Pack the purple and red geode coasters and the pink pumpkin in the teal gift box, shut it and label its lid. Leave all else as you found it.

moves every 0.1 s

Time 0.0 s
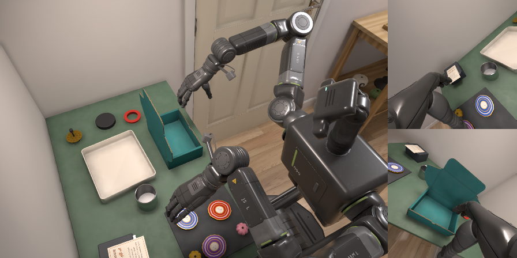C552 R510707448500600500407500462096t515488623i521606624m504606625r487607622l472604602e602654491 L502701338500600500593500538096t515512623i521394624m504394625r487393622l472396602e562669278

R501499499 L501499499
Re498508505
Re496520511
Re493529515
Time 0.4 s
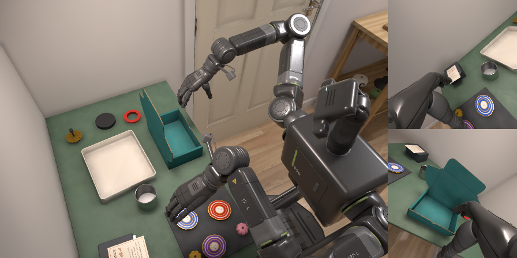C552 R510707448500600500407500462096t515488623i521606624m504606625r487607622l472604602e602657492 L502701338500600500593500538096t515512623i521394624m504394625r487393622l472396602e562668278

Re491531515
Re490531514
Re491526510
hold
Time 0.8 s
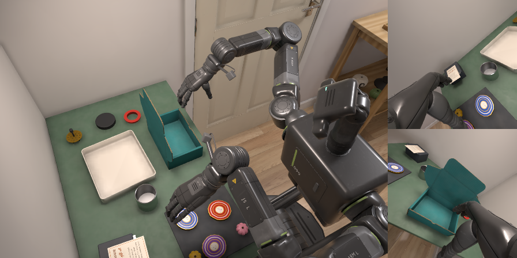C552 R510707448500600500407500462096t515488623i521606624m504606625r487607622l472604602e598669498 L502701338500600500593500538096t515512623i521394624m504394625r487393622l472396602e562669278

hold
hold
hold
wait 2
L501499498 B499499499
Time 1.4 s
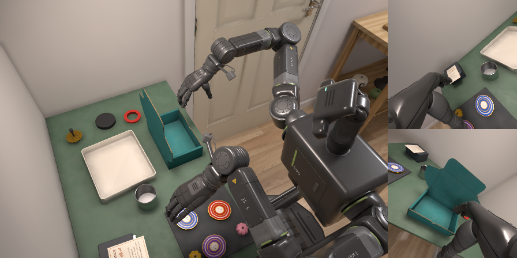C552 R510707448500600500407500462096t515488623i521606624m504606625r487607622l472604602e598670498 L502701338500600500593500538096t515512623i521394624m504394625r487393622l472396602e562669278

L501499495 B499498498
L501499493500499500500 B498498497
L501499492 B497497496
L501499489500499500500 B497495495
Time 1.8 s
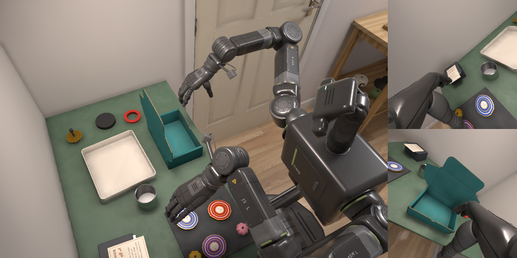C552 R511707451500600500407500463096t515488623i521606624m504606625r487607622l472604602e599670499 L502701338501600500593499537096t515512623i521394624m504394625r487393622l472396602e562669279

L501499487500499500500 B496494494
L501499486500498500500 B495494493
L501499483 B495493492
L502498481500498501500 B494492491
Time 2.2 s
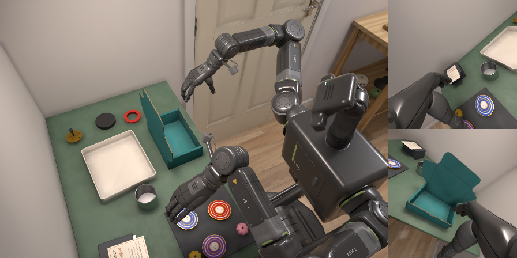C552 R513707456500600500406500465096t515488623i521606624m504606625r487607622l472604602e603670503 L502701338501600500593500537096t515512623i521394624m504394625r487393622l472396602e563670279

L501500479500498500500 B493492491
L501499478500498500500 B493491490
L502499477500498500500 B493490489
L501499475500497500500e510501486 B492490488
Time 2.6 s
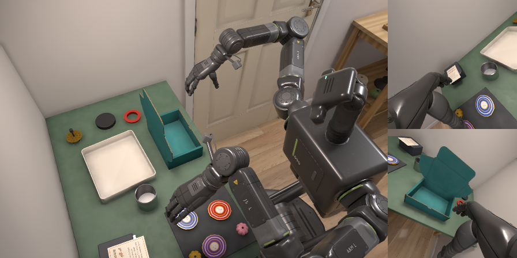C552 R517707465500600500405500468096t515488623i521606624m504606625r487607622l472604602e608670509 L502701338500600500593500537096t515512623i521394624m504394625r487393622l472396602e565671280

L501500474500497500500e512499485 B491489487
L502499472500497500500e512502484 B491488486
L502498471500497500500e512503484 B491488486
L501499471500497500500e512504484 B491488486
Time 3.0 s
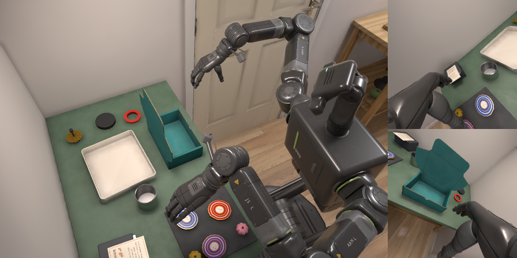C552 R523707474500600500404500472096t515488623i521606624m504606625r487607622l472604602e615670515 L502701338500600500593500538096t515512623i521394624m504394625r487393622l472396602e567672282

L501499469500497500500e513503484 B490488486
L501500468500497500500e513504484 B490487485
L502499468500496500500e513503485 B490486485
L501499468500496500500 B489486484
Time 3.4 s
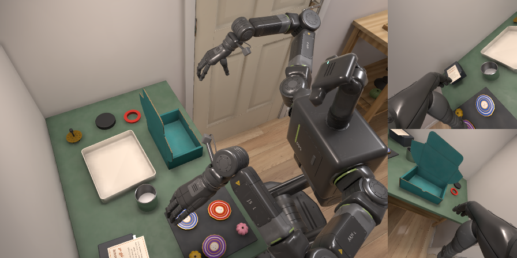C552 R530707487500600500403500476096t515488623i521606624m504606625r487607622l472604602e623670522 L502701338500600500592499538096t515512623i521394624m504394625r487393622l472396602e570673285

L501499468500497500500 B489487484
L502499467500497500500 B489487484
L502499467500497501500 B490486485
L501499468500496500500 B490486485
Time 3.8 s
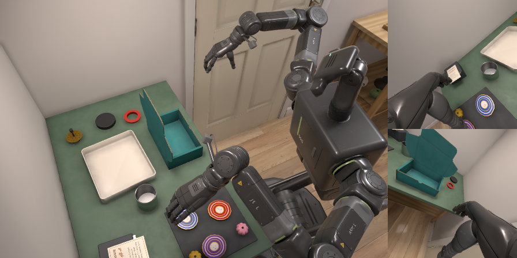C552 R537707498500600500402500481096t515488623i521606624m504606625r487607622l472604602e633670529 L502701338500600500593500538096t515512623i521394624m504394625r487393622l472396602e574675288

L500499468500496500500 B490487485
L501499469500497500500 B490487485
L502500469500497500500e516501486 B490487485
L501500470500497500500 B490488486
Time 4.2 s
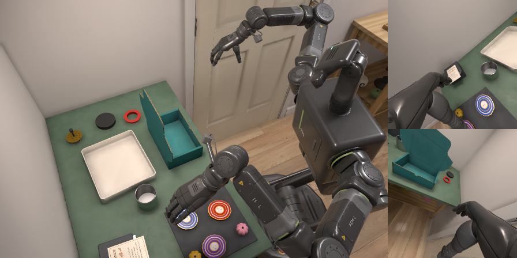C552 R545707509500600500401500486096t515488623i521606624m504606625r487607622l472604602e642670535 L502701338501600500593499538096t515512623i521394624m504394625r487393622l472396602e577677291

L501499471500497500500 B491488486
L501499471500497501500 B491488487
L500499472500497500500 B491489487
L501499475500497500500 B492490488
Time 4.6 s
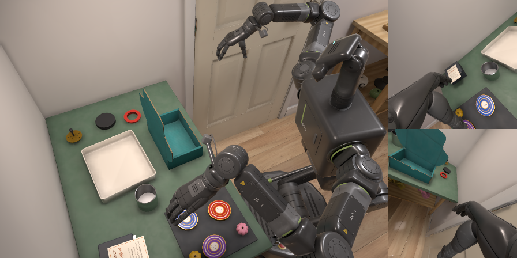C552 R552707518500600500401500490096t515488623i521606624m504606625r487607622l472604602e650670541 L502701337500600500593499538096t515512623i521394624m504394625r487393622l472396602e580678295

L501499476 B493490488
L500500477500498500500 B493490489
L500500480500498500500 B493491490
L501500481499498500500 B494492491
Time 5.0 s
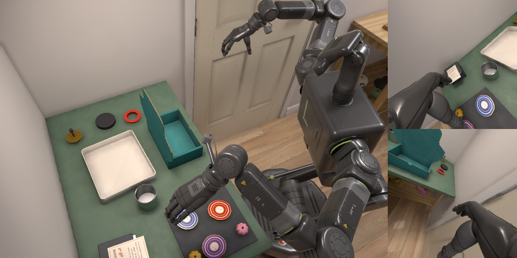C552 R558707525500600500400500493096t515488623i521606624m504606625r487607622l472604602e657670545 L502701338500600500593500538096t515512623i521394624m504394625r487393622l472396602e582679298

L501500482500498500500 B495493492
L500500484500498500500 B495494493
L500500486 B496495494
L501499489500499500500 B496496495
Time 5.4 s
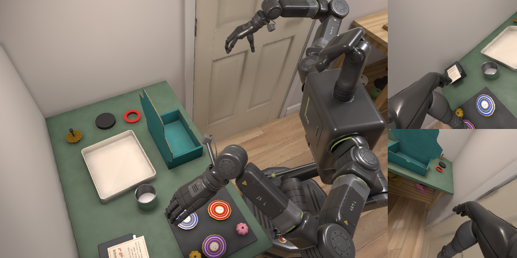C552 R562707529500600500400500495096t515488623i521606624m504606625r487607622l472604602e662670547 L502701337500600500593500538096t515512623i521394624m504394625r487393622l472396602e584680301

L500499491500499500500 B497496496
L500499493e504496498 B498497497
L500499496e504496498
L500500497e502498499 B499499499
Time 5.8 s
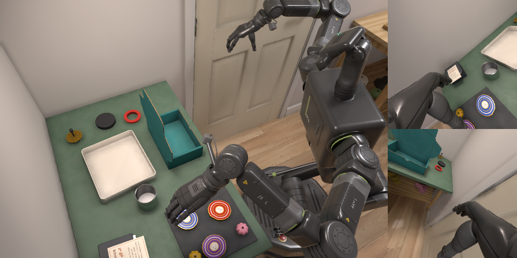C552 R564707531500600500400500496096t515488623i521606624m504606625r487607622l472604602e664670548 L502701337500600500593500538096t515512623i521394624m504394625r487393622l472396602e585679302

Le500500500
hold
hold
hold
hold
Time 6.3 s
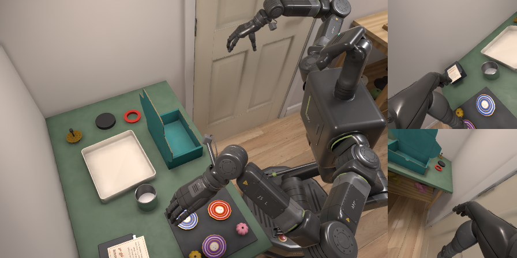C552 R564707531500600500400500496096t515488623i521606624m504606625r487607622l472604602e664670549 L502701337500600500593500538096t515512623i521394624m504394625r487393622l472396602e585679302

hold
L504505497500506500500
L508511494500512500500
L512517492500516500500
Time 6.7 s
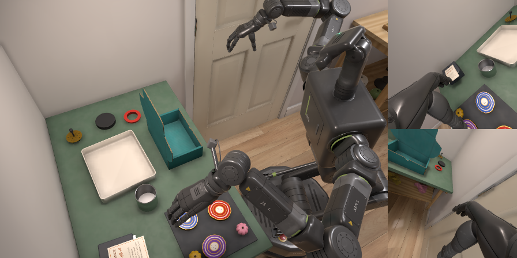C552 R564707531500600500400500496096t515488623i521606624m504606625r487607622l472604602e664670549 L504704336501600500595499530096t515512623i521394624m504394625r487393622l472396602e588681300

L513518491500518500500
L513519491500519500500
L513519491501519500500
L513520491501519500500
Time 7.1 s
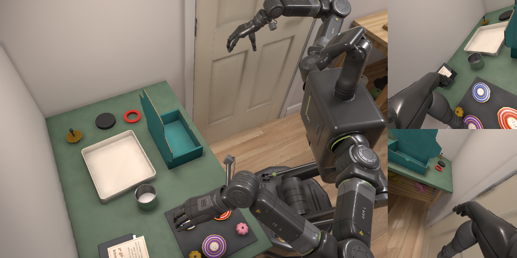C552 R564707531500600500400500496096t515488623i521606624m504606625r487607622l472604602e664670548 L509712332501600500600499501096t515512623i521394624m504394625r487393622l472396602e597687294

L513520491500519500500
L512519491500519500500
L512519491500519500500
L512519491501519500500
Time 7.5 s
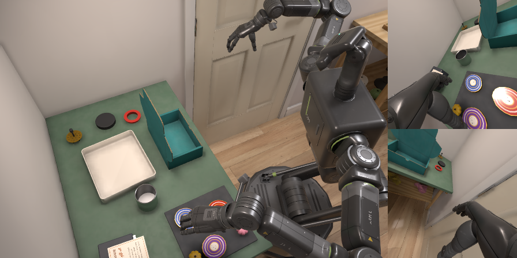C552 R564707531500600500400500496096t515488623i521606624m504606625r487607622l472604602e664670548 L515721329500600500597500474096t515512623i521394624m504394625r487393622l472396602e605691290

L513519492500519500500
L513519492500519500500
L512520491500519500500
L512520491501519500500
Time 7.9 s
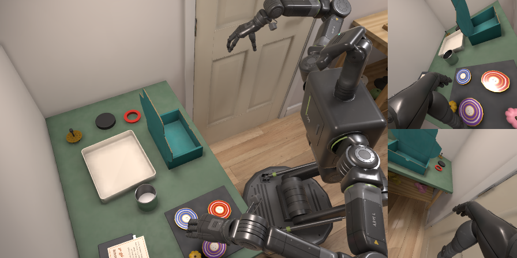C552 R564707531500600500400500496096t515488623i521606624m504606625r487607622l472604602e664670549 L520729325500600500586500449096t515512623i521394624m504394625r487393622l472396602e611693288

L512519491500519500500
L512518492500517500500
L510515494500515500500
L506509496500509500500
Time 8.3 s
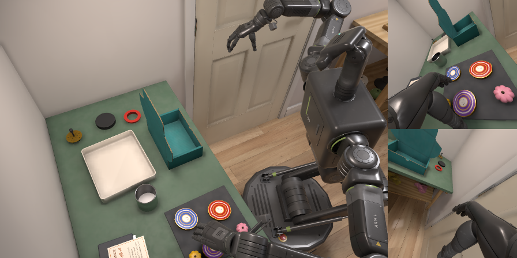C552 R564707531500600500400500496096t515488623i521606624m504606625r487607622l472604602e664670549 L524736322500600500572500431096t515512623i521394624m504394625r487393622l472396602e614695287

L502503499
hold
hold
hold
L499508501
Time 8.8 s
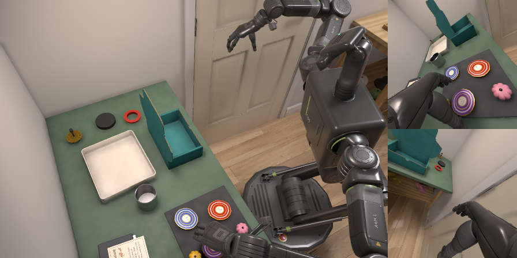C552 R564707531500600500400500496096t515488623i521606624m504606625r487607622l472604602e664670548 L524736322500600500572500430096t515512623i521394624m504394625r487393622l472396602e614695287

L499517502
L499524502e500501500
L499523501
L500521500
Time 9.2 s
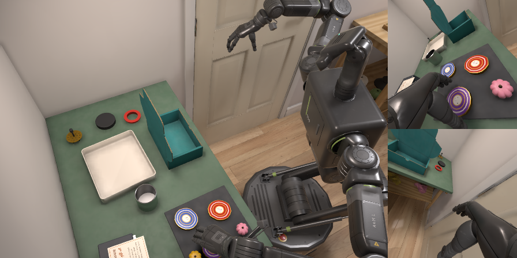C552 R564707531500600500400500496096t515488623i521606624m504606625r487607622l472604602e664670549 L524744323500600500572500430096t515512623i521394624m504394625r487393622l472396602e614696287

L500519500
L500512500
hold
hold
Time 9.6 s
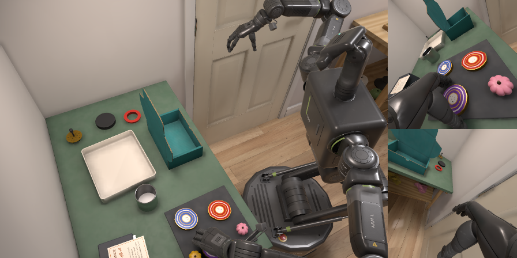C552 R564707531500600500400500496096t515488623i521606624m504606625r487607622l472604602e664670549 L524750323500600500572500430096t515512623i521394624m504394625r487393622l472396602e614697287

hold
hold
hold
L499498500
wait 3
Lt500498501i500502501m500503500r500503500l500502501
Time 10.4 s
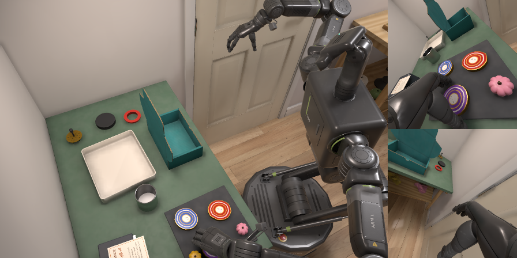C552 R564707531500600500400500496096t515488623i521606624m504606625r487607622l472604602e664670549 L524749323500600500572500430096t515512623i521394624m504394625r487393622l472396602e614697287

Lt500492501i500508501m500508500r500508500l500506503
Lt500489501i500511501m500512500r500512500l500508504
Lt500488500i500513500m500512500r500512500
Lt500488500i500511500m500512500r500512500l500505502
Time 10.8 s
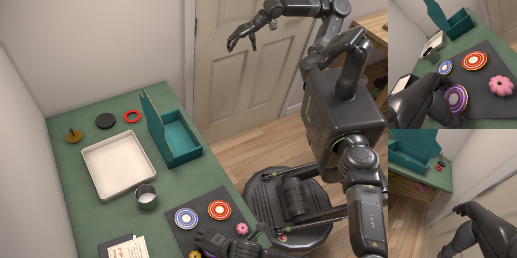C552 R564707531500600500400500496096t515488623i521606624m504606625r487607622l472604602e664670549 L524749323500600500572500430075t515499624i521409625m504408625r488407622l472404606e614697287

Lt500488500i500511500m500512500r500512500l501507503
Lt500493500i500502500m500501500r500505500l501507503
Lt500484500i500506500m500501499
Lt501474499i499510500m500503499
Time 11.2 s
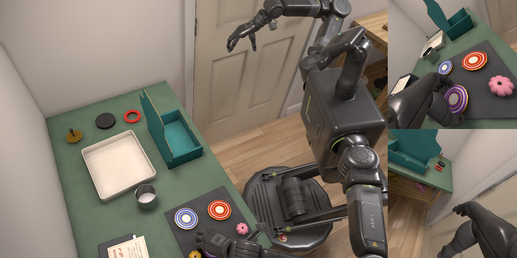C552 R564707531500600500400500496096t515488623i521606624m504606625r487607622l472604602e664670549 L524749323500600500572500430071t515495624i521410625m504409625r488414622l473411609e614697287

Lt501476499i499512501m500506500
L500497500t501476498i499515500m500509500r500504500l500503500
L500487501i500516500
L500476505
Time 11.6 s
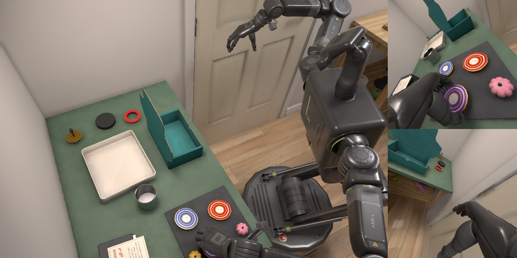C552 R564707531500600500400500496096t515488623i521606624m504606625r487607622l472604602e664670549 L524746323500600500572500430069t516494625i521410625m503410625r487415622l473415610e614697287

L498472520500501500500
L497475538500503500500
L496480551500504500500
L495484555500503500500e476496507
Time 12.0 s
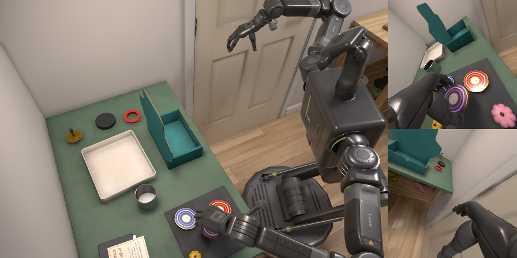C552 R564707531500600500400500496096t515488623i521606624m504606625r487607622l472604602e664670549 L523737339500600500569500428069t516494625i521410625m504410625r487415622l473414609e609696288

L495487556500503500500e472495509
L495487556500503500500e470495511
L495487556500504500500e467496514
L494487556501504500500e465495517
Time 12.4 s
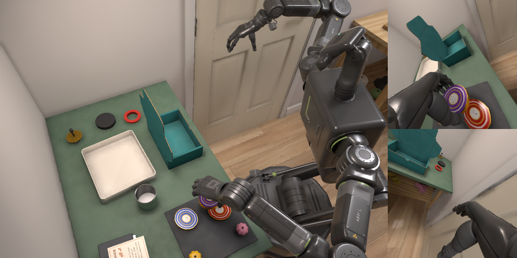C552 R564707531500600500400500496096t515488623i521606624m504606625r487607622l472604602e664670548 L521733359500600500566500425069t516494625i521410625m504410625r487415622l473414609e597694293

L492489556501504500500
L490490555500503500500
L486491555500503500500
L482493553500503500500
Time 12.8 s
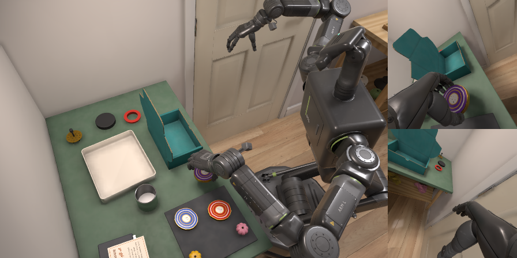C552 R564707531500600500400500496096t515488623i521606624m504606625r487607622l472604602e664670548 L516728385501600500562500422069t516494625i521410625m504410625r487415622l473414609e581692304

L478495552501504501500e461494537
L476496550501504501500t499476498i499515500m501508499r501503500
L473498549500504501500
L471499549500503500500
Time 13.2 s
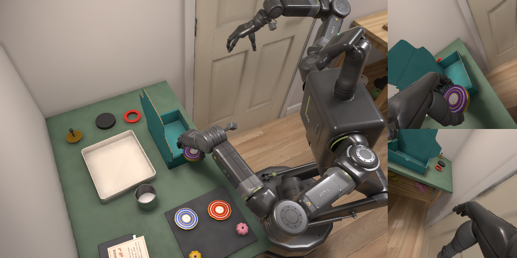C552 R564707531500600500400500496096t515488623i521606624m504606625r487607622l472604602e664670548 L506728406500600500557500418069t515495625i521410626m504410625r488415622l473414609e566690320

L470500548500503500500
L470500547501503501500e475498552
L469500547501504501500e479498555
L470500546500503501500
